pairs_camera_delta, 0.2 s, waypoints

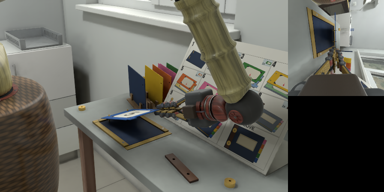R 56 38 928, -62 5 79, -21 -97 -11, 1. Base. Camera 452, 0 -93 -37

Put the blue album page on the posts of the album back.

position x=+2 y=+21 z=+2 rotation rx=+7.1 ry=+8.3 rz=+5.9 grip=-1
